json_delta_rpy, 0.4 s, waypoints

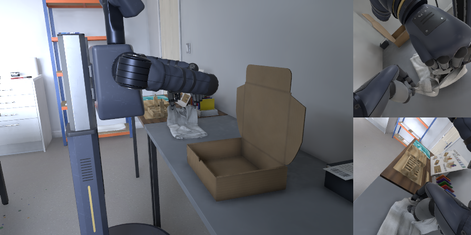R 360 290 107, 0 0 -100, 16 99 0, 0, tips 14 41 123, 17 56 124, 7 45 62, -10 43 56, -22 42 51. L 489 270 106, 0 0 -100, 16 99 0, 0, tips 9 -41 122, 16 -55 124, 7 -45 63, -10 -43 56, -22 -42 51. Base. Camera -95 -1116 433, 31 92 -25, 94 -33 -4

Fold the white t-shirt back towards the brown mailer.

{"right": {"position": {"x": -16.9, "y": 19.6, "z": 0.1}, "rotation": {"roll": -0.1, "pitch": -0.2, "yaw": 3.3}, "thumb": {"thumb_x": 4.8, "thumb_y": 30.2, "thumb_z": -15.8}, "index": {"index_x": 5.8, "index_y": -29.0, "index_z": -16.4}, "middle": {"middle_x": 0.0, "middle_y": 0.1, "middle_z": 0.0}, "ring": {"ring_x": -0.1, "ring_y": 0.3, "ring_z": -0.2}, "little": {"little_x": 0.3, "little_y": 0.0, "little_z": 0.0}}, "left": {"position": {"x": -16.2, "y": 27.4, "z": 0.0}, "rotation": {"roll": -0.1, "pitch": 0.3, "yaw": 2.9}, "thumb": {"thumb_x": 8.9, "thumb_y": -21.1, "thumb_z": -9.0}, "index": {"index_x": 3.3, "index_y": 18.5, "index_z": -9.0}, "middle": {"middle_x": 0.0, "middle_y": 0.2, "middle_z": 0.2}, "ring": {"ring_x": -0.1, "ring_y": -0.2, "ring_z": -0.2}, "little": {"little_x": 0.4, "little_y": -0.1, "little_z": 0.6}}, "base": {"forward": 0.0, "left": 0.0, "turn_left": -2.5}}
